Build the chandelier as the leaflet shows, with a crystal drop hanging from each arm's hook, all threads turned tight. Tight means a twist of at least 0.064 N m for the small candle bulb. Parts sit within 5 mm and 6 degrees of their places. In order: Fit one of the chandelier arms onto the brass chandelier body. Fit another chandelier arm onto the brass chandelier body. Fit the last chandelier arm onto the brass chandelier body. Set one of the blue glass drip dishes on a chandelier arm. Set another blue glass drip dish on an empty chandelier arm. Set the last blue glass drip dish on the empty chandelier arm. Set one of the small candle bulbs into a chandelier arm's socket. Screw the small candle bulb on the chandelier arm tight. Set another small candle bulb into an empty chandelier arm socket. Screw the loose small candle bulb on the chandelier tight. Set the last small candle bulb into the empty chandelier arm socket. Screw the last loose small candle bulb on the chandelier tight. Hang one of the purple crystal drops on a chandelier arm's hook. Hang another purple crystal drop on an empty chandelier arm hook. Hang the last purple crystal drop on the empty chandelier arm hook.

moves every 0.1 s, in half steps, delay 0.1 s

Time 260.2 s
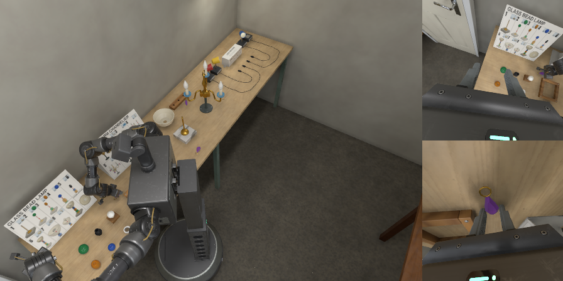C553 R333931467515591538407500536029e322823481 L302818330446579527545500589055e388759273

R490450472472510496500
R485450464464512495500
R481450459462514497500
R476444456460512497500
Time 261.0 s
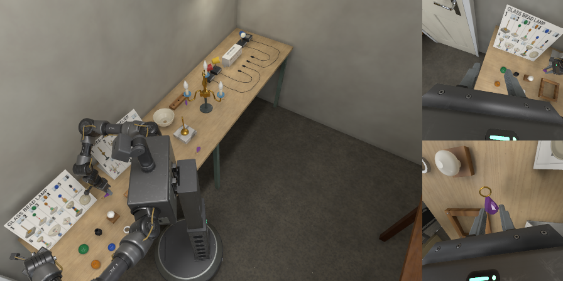C553 R324906452520598490412522542029e322804511 L302818330446579527545500589055e388759272

R450410453459500506500e518460559
R453404457458500508500e520464559
R457396460458500510500e520466559
R464390465460500513500
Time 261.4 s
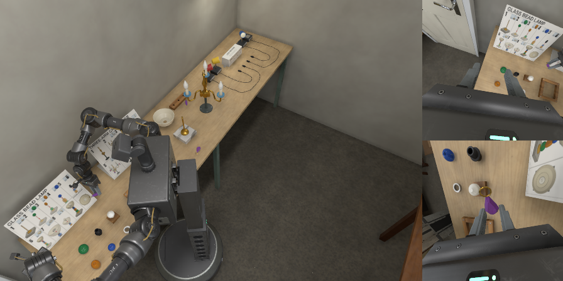C553 R314887443515592463411528535029e326796522 L302818330446579527545500589055e388759272

R470386470462498515500
R473380476463496517500
R474376480463494519500
R476376487463494521500
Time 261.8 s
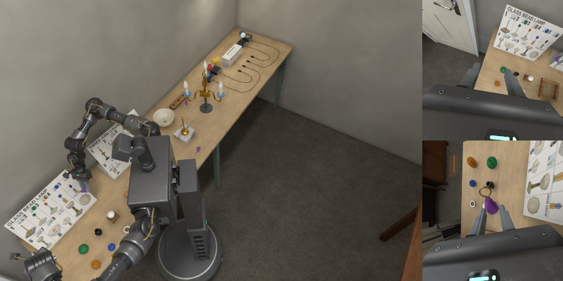C553 R308867437507582443408527527029e331792531 L302818330446579527545500589055e388759272

R479378491464494523500
R480378495466494524500e536478547
R482376496466492524500e534478545
R482380496466492524500e531486537
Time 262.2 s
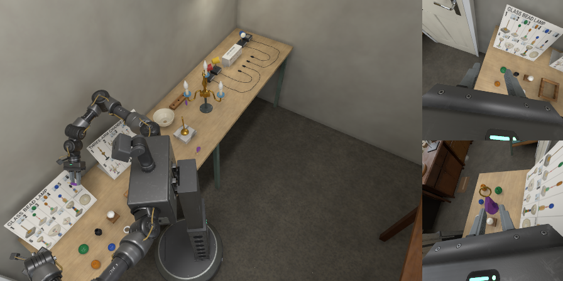C553 R304842435498566425403517518029e338788541 L302818330446579527545500589055e388759272

R484390498469494522500e528496532
R488410498475496517500e520494519
R492436499482496512500
R496468499491498507500
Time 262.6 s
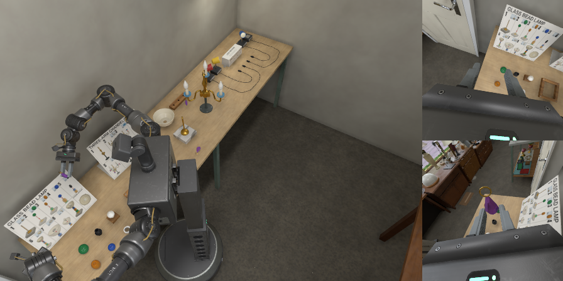C553 R300818435493547412401505511029e344785548 L302818330446579527545500589055e388759272

hold
hold
R500500500
R500500500
B499500501
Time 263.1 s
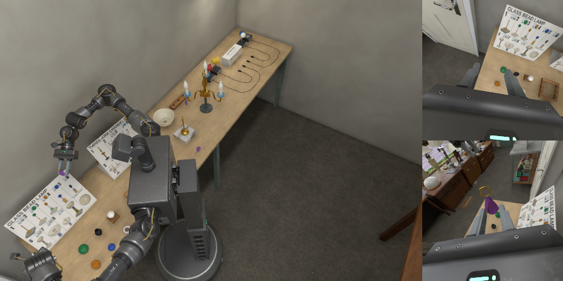C553 R300816435492545411401503510029e344785549 L302818330446579527545500589055e388759273

B496500503
B491500507
B486500511
B482500515
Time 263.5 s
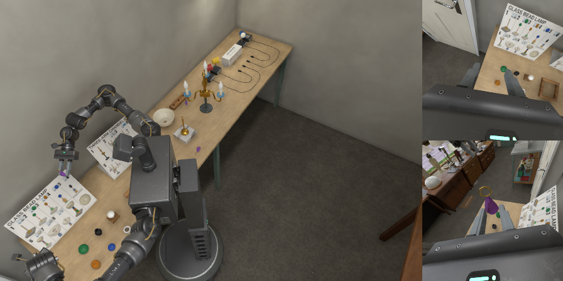C553 R301816433494545411400503509029e345785548 L305818329446580527544500590055e391759272

B477500519
B472499523
R502498498 B468499526
L504498499 B464499528
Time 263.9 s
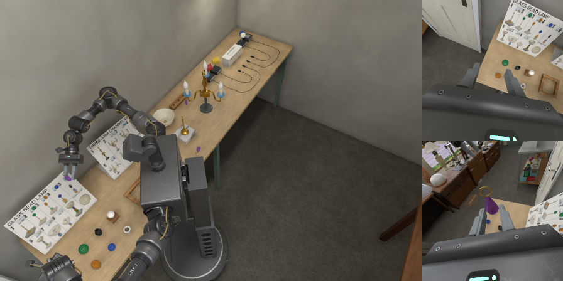C553 R312816426499545411400503502029e347785544 L322818322444580523538500593055e409759271

B460499531
L506498501 B456499535
B452498538
B448498542
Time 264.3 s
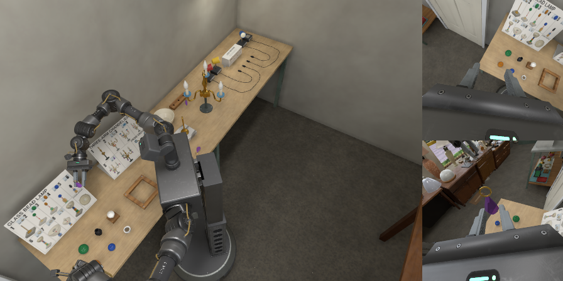C553 R332816415509545411400503491029e355785535 L354818313442580517527500596055e450759272

B446498543
R502500500 L502498500 B441497545
B439497548
B436497550
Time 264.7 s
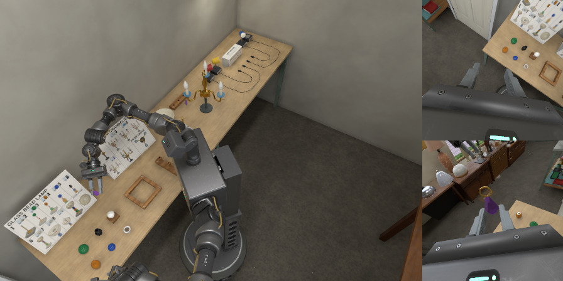C553 R355816405520545413402503479029e361785528 L389818306440580510515500599055e483759276

L504498503 B434497551
B432496554
R502498502 B430496556
B427496557
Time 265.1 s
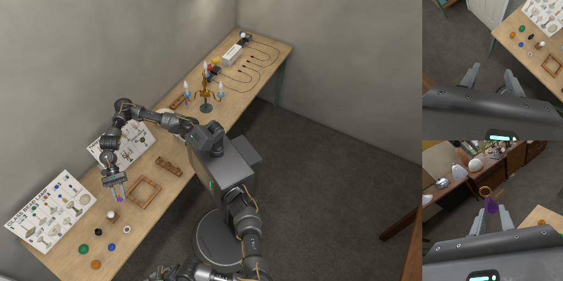C553 R387816397534545417407503464029e373785520 L437818305439579500499500600055e533760290

B427496556
B426496558
B425495559
B425495559
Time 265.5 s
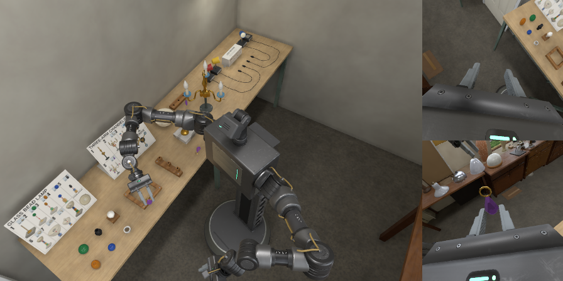C553 R424816394548545424415503448029e388785512 L489818312440579489482499598055e586760315

B425495558
B424496558
B425495558
B426495558
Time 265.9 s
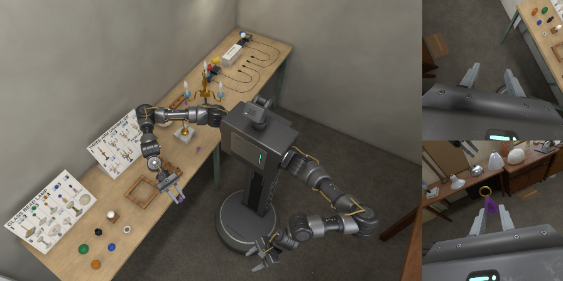C553 R461816398560545434425503433029e405785508 L540818329443579479464499593055e635760349

B426495557
B427496555
B429496555
B432496553
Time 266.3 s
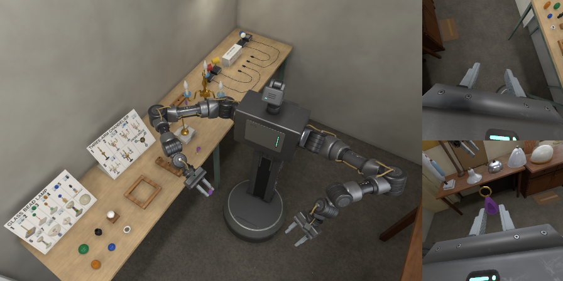C553 R496816408571545446439503421029e421785506 L586818355448579469448499586055e676760391

B433496551
B436497548
B439497546
B441497545
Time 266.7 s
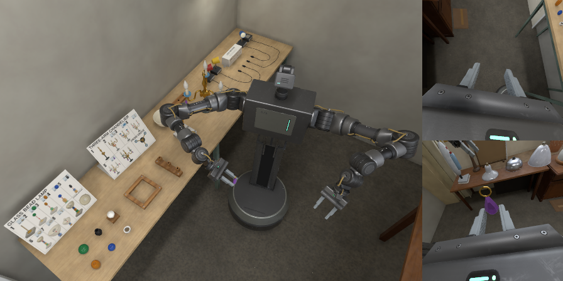C553 R529816424580545460454503411029e439785508 L627818388454579460434500575055e712760446

B445497541
B447498538
B451498535
R496500499 L496500499 B455498533
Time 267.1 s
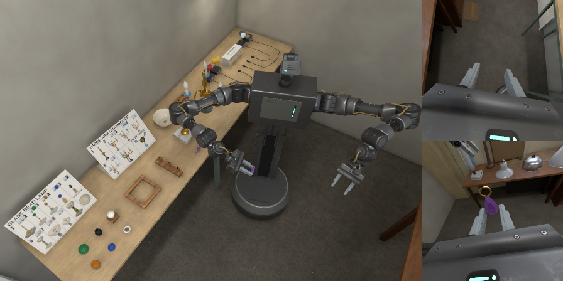C553 R548816438584545469464503407029e448785510 L649818413459579455426500567055e726760475

B459499530
B463499526
B467499523
B471499521
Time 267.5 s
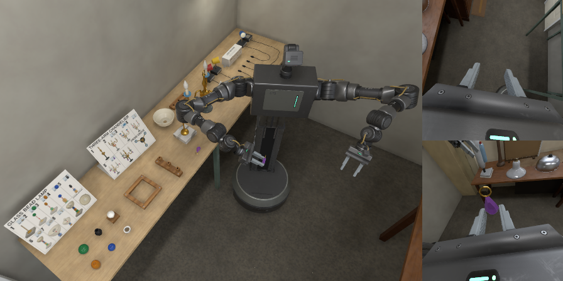C553 R563816451586545477473503404029e457785513 L666818436464579451420500559055e737760506

L498500498 B476500515
R496502499 L497500495 B481500512
R494502497 B485500510
B489500508
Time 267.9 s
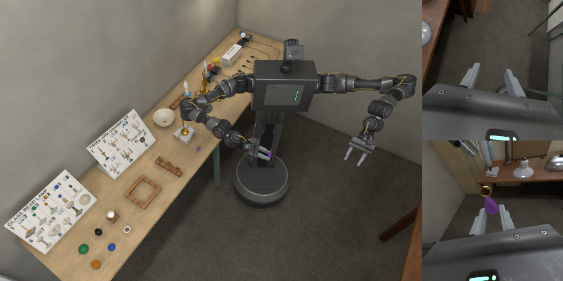C553 R570816459587545481478502403029e462785516 L674817449466579449417500555055e741759525

B494500505
B496500500
B490500492
B478500478
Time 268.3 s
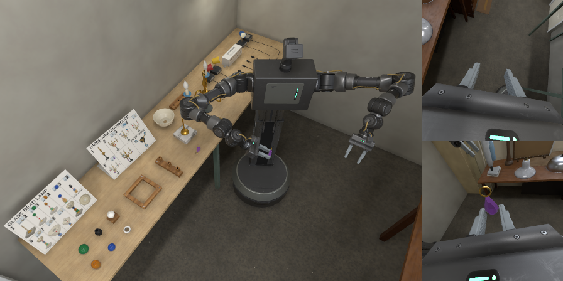C553 R570816462587545482478503402029e462785520 L674818451466580450417499555055e742759531

B465501461
L496492516 B454502446
R491492519 L491490519 B445503436
B439504431
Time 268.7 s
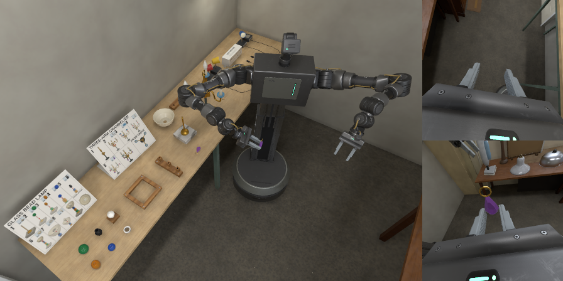C553 R557816481585545472468503405029e457785545 L659818459461580454423499564055e736759531

R499498506 L499498504 B436505428
B437505430
B439505434
B444504440
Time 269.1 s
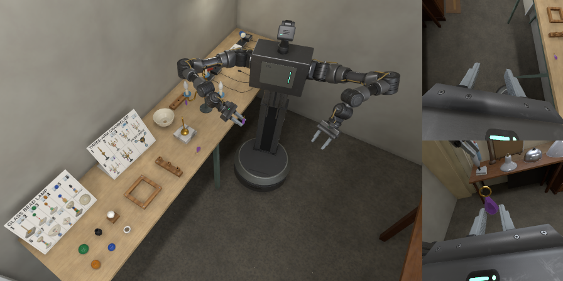C553 R537816521577545455449503414029e453785602 L633817479452580462438500578055e724759531

B451504448
R500500498 B462503461
B473502474
L502506488 B486502489
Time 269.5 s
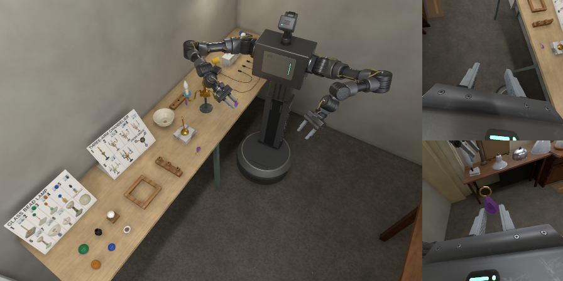C553 R530815552570544444436502423029e459785648 L618817496447579470450500587055e714759533

R502504482 B496501496
R502504484 L504506486 B501501493
B501501483
L497498504 B501501473
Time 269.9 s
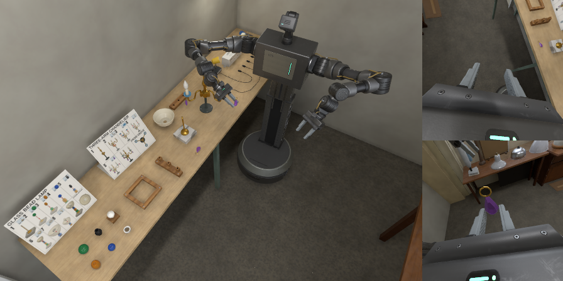C553 R529816553569545443435503424029e461785654 L616818495446579471452499588055e713759534

R494498513 L492494511 B500501466
B500501458
B500501452
B500501445
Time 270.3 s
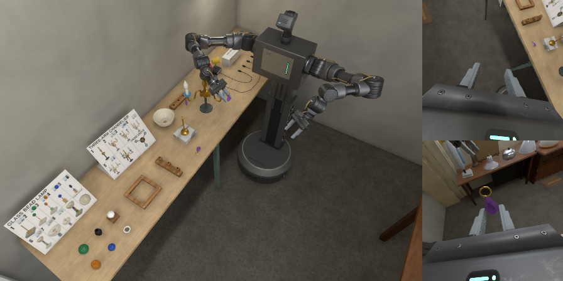C553 R518816565562545435427503432029e461785669 L598817498444579477462500593055e700759525

R501500496 L501502496 B500501440
B500501434
L497498506 B500501429
B500501425
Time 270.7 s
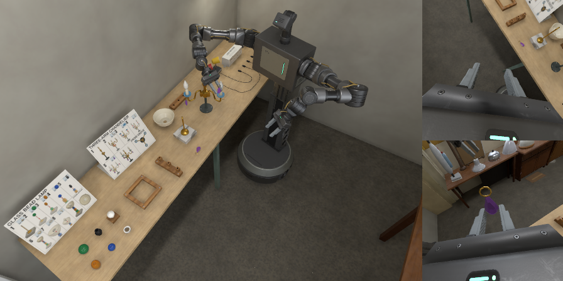C553 R503816584549545425416503446029e466785697 L569818503440579488480499598055e676759512

R499500506 B500501421
R500500502 B501501419
B501501418
B501502416
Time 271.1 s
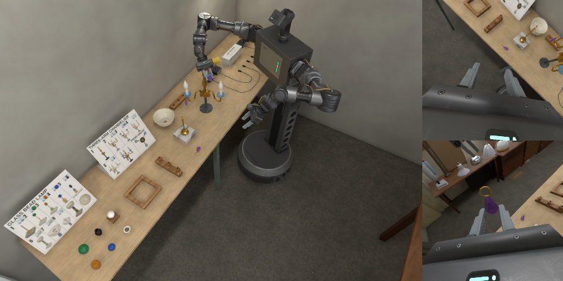C553 R489816614530545416405503468029e480785732 L534818520439580502504500600055e641759503

B500502417
B500502417
L501498504 B501502418
L502498502 B501502421
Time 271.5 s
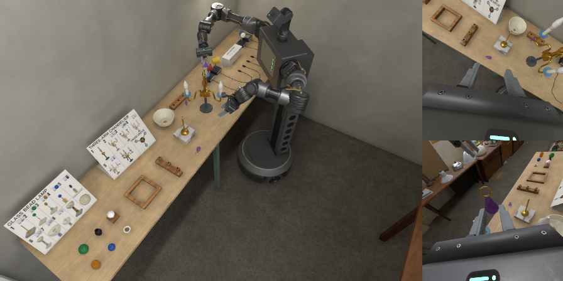C553 R483816648508545411400503492029e503785764 L503818545442580518528500596055e602759503

B501502424
B501502428
B501502434
B501502439
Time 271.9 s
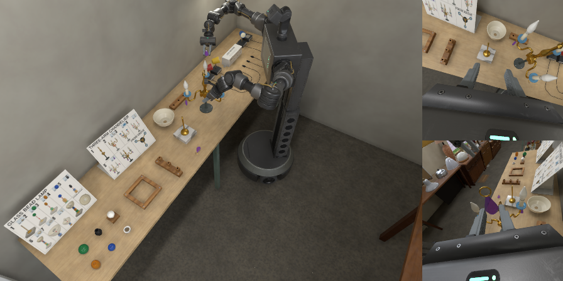C553 R484816678488545411401503515029e531785787 L481818574447580530549500587055e568759510

B501502446
B501502452
R501500496 L501500496 B502502459
B502502466
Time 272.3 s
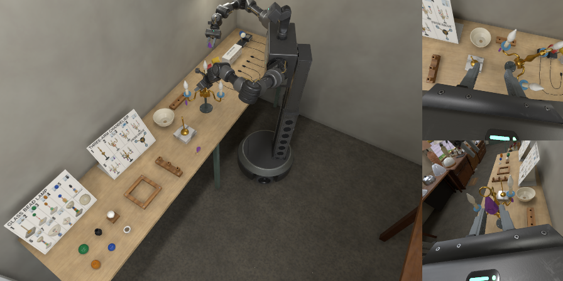C553 R490816700474545414405503530029e554785800 L470818597453580538562500578055e544759521

L501500494 B502502473
B501502482
R501498496 L503500496 B501502491
R501498496
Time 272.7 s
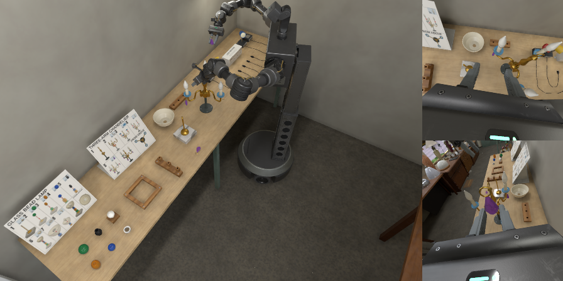C553 R493816708468545416407503537029e566785805 L466818607456580541568500574055e533759527

hold
hold
hold
hold
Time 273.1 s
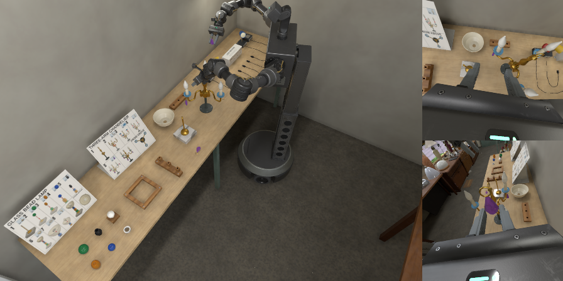C553 R493816708468545417407503537029e567785805 L466818606455579541568500574055e533760528

hold
hold
hold
hold
L500500500
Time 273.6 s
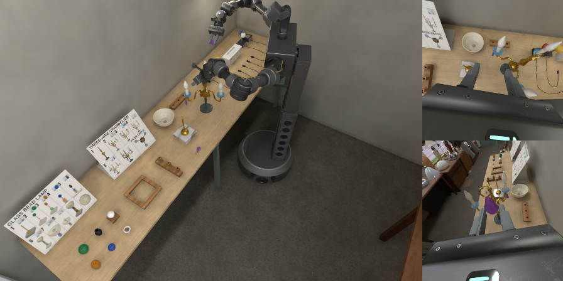C553 R493816708468545416407503537029e567785805 L466818607455579541568500574055e533760528

hold
R500510502500498500500 B500500500
R496530501500496500500
R492556501500494500500
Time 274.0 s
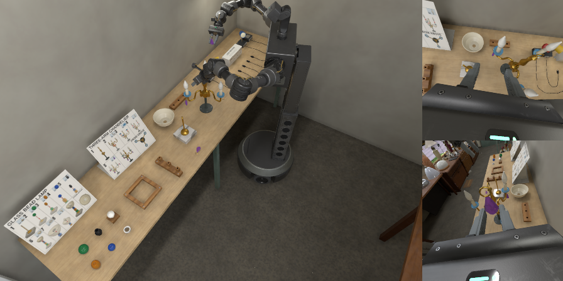C553 R493816708468545416407503537029e567785805 L466818607456579541568500574055e533760528

R486580500498490502500
R482596502498488502500
R481606504498488502500
R481608504500488502500
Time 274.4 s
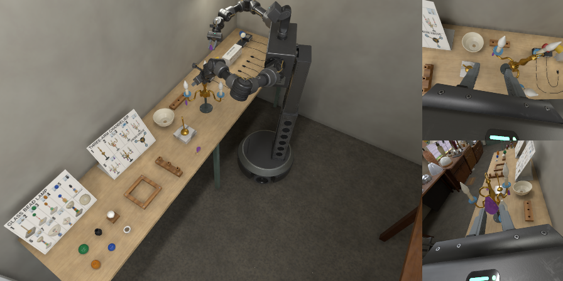C553 R490831708474544414405502530029e563793803 L467818607455579541568500574055e533760528

R483608506500486502500
R483604504498486502500e470542472
R484602502498488502500 L500500498
R484596502500490502500
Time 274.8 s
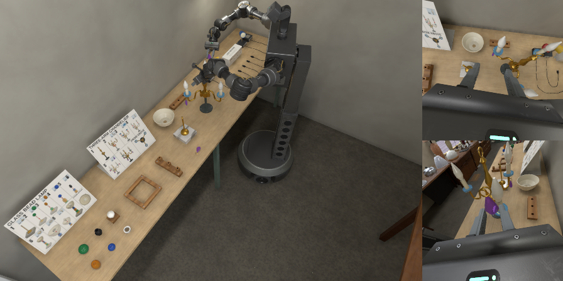C553 R487853709482542411402502521029e557803798 L466818607455579541568500574055e533760528

R486588502500490502500
R487582504500490502500
R488576502500490502500
R490572503500492500500
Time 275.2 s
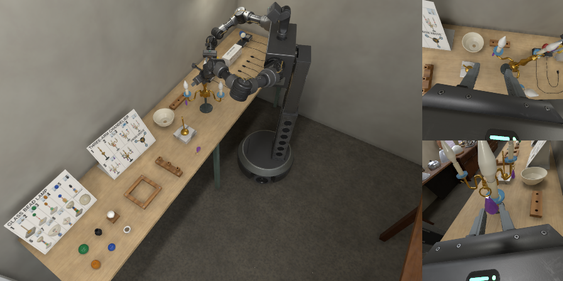C553 R483871710488541410401500514029e551812791 L466818607455579541568500574055e533760528

R490564501500492500500
R490558501500494500500
R490552497500494502500
R493544491
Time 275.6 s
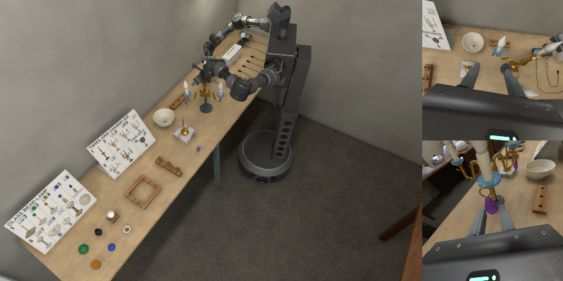C553 R481884710493541409400500508029e545819784 L466818607455579541568500574055e533760528

R496536483500496500500
R499524480
R499520478
R498514482
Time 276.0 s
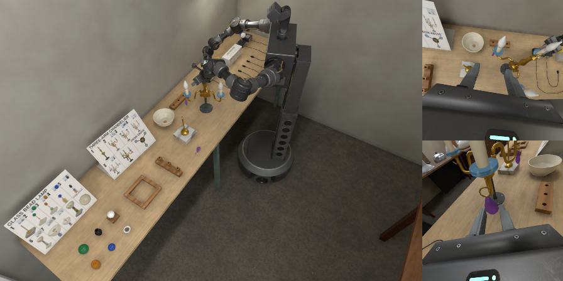C553 R480892707496541409400500505029e542824777 L466818607455579541568500574055e533760528

R500508486
R501504492
R501502496
hold
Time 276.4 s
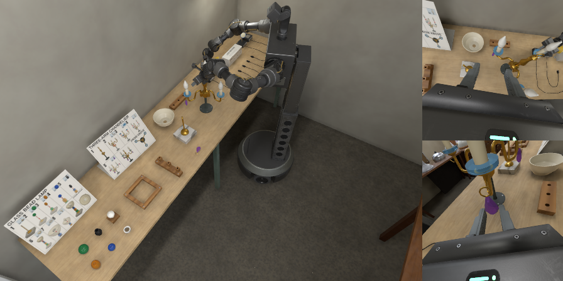C553 R480894704495541409400500505029e542826776 L466818607456579541568500574055e533760528

hold
R499504492
R498510484500500498500
R499514480
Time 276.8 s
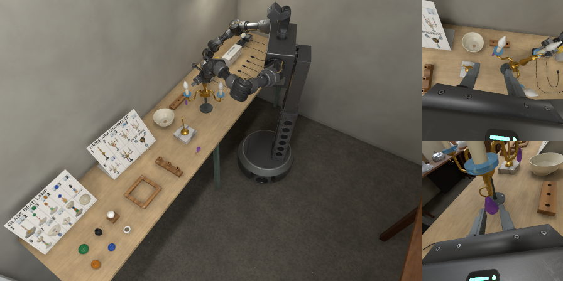C553 R480895703496541409400500505029e541826775 L466818607455579541568500574055e533760528

R498514482
R498512482
R498510484
R500512486
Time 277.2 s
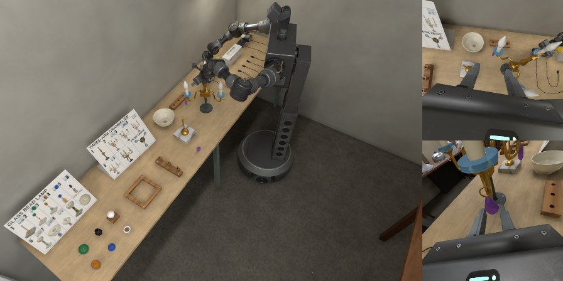C553 R480898699496541409400501505029e540829772 L466818607456579541568500574055e533760528

R500512488
R499512490
R499510492500500500517
hold
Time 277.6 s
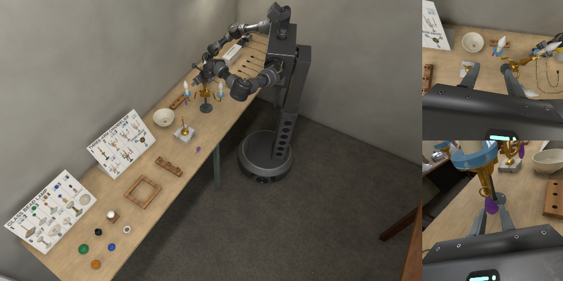C553 R479900697496541409400501505029e539831769 L466818607455579541568500574055e533760528

hold
hold
hold
hold
R501490520 L497508494500494498497
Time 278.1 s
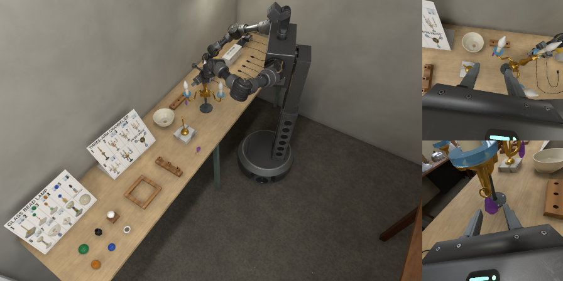C553 R479901696496541409400501505046e539831769 L466818607455579541568500574055e533760528

R502480541 L494518487503484494500
R506470559502504498500 L489532480503474490500
R512464562503506496500 L485540476504468488497
R518450563509516491500 L483546474504466486500
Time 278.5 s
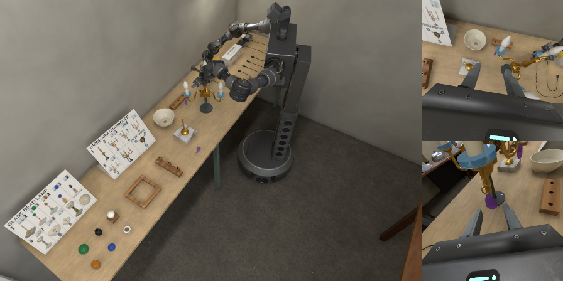C553 R480897703495542409400501506046e541828774 L465821604455581538560496580052e532761528

R526442558514524486500 L482548471506464487497e485504508
R532432559516530484500 L482552469504462484500e481506509
R536434561514532484500 L484552470504462486500e476520511
R535434571510534483500 L484558472504462486500e474532511
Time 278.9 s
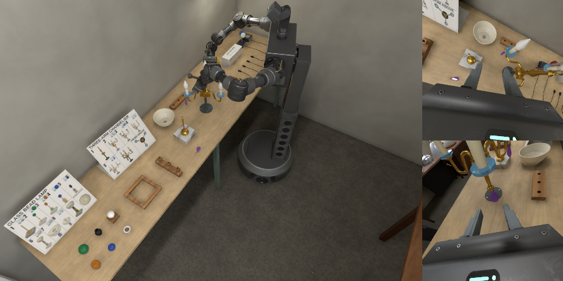C553 R485884717484551416403509524046e554813794 L461832598455585528535488593046e527764530

R532434577508536485500 L481560475504464486500
R528428576510536489500 L479562475504464484500
R522418572513536496500 L481564475504464484500
R520412563516534500500 L483562474504462484500
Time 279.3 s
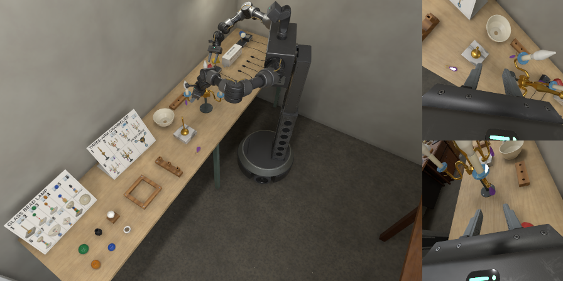C553 R491872730470558424412515546046e567806805 L457843593457588520512483598046e524768532

R520408559520534503500 L486562470502462486500
R528418562522530503500 L486560468502464486500
R535430567520528503500 L488562466504464486500
R535450557516522502500 L490560466504462486500
